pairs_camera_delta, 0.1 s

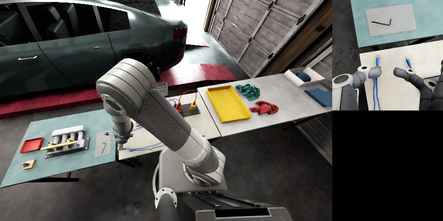R -325 218 816, -35 48 81, 0 -86 51, 26, tips 0 -26 158, 30 125 156, 0 23 161, -30 125 157. Base. Camera 1653, 0 -54 -84

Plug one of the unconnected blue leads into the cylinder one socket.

position x=-7 y=+22 z=+3 rotation rx=+0.9 ry=+0.7 rz=-0.4 grip=+1 thumb thumb_x=+0 thumb_y=+0 thumb_z=+0 index index_x=+0 index_y=+1 index_z=+0 middle middle_x=+0 middle_y=+1 middle_z=+0 ring ring_x=+0 ring_y=+0 ring_z=+0 | base forward=+0 left=+0 turn_left=+0.0
